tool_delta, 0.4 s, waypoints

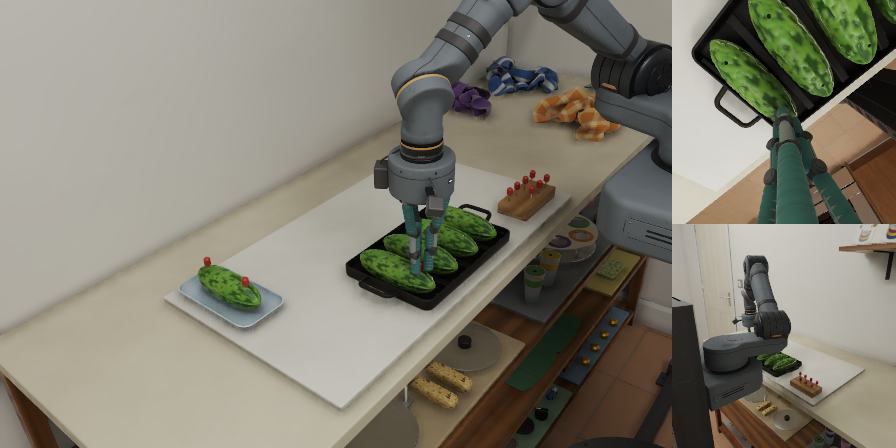R 105 592 866, 0 100 3, 66 -2 75, 10. Base. Camera 671, -3 51 86, 100 6 0

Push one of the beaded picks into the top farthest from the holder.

R500500498500500500496 B500500500
